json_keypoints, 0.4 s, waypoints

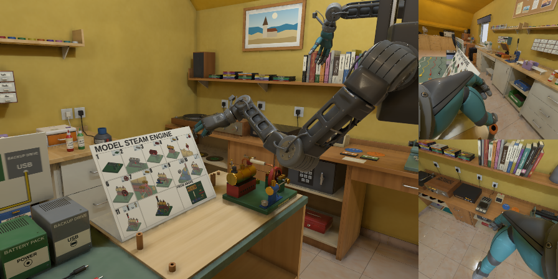R 492 -417 559, 36 33 -87, 4 -94 -34, 96, tips 15 -12 123, 21 106 124, 4 106 125, -13 107 122. L 700 209 229, 67 -7 -74, -21 -97 -10, 42, tips 15 -19 124, 24 -75 126, 6 -75 125, -10 -40 66. Base. Camera -122 1103 503, 64 -73 -24, -75 -66 1
{"right": {"points": [449.4, -456.7, 664.0, 490.2, -362.3, 579.1, 494.7, -471.2, 539.5], "thumb": [15.0, -11.9, 123.1], "index": [21.1, 105.6, 124.2], "middle": [3.9, 106.2, 125.3], "ring": [-12.5, 106.7, 121.6]}, "left": {"points": [619.4, 216.5, 317.6, 693.6, 178.8, 225.9, 706.3, 238.6, 232.1], "thumb": [15.3, -18.7, 124.4], "index": [23.8, -75.1, 125.7], "middle": [6.4, -75.3, 125.4], "ring": [-9.9, -40.3, 65.8]}, "base": [0.0, 0.0, 0.000]}

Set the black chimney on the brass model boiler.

{"right": {"points": [449.3, -456.7, 664.0, 490.1, -362.3, 579.2, 494.6, -471.1, 539.5]}, "left": {"points": [641.0, 211.2, 192.3, 725.2, 178.8, 107.5, 726.4, 240.3, 107.5], "thumb": [15.4, -19.0, 124.5], "index": [23.8, -74.4, 125.7], "middle": [6.4, -74.8, 125.5], "ring": [-9.9, -40.4, 65.3]}, "base": [-0.1, 0.0, 0.000]}
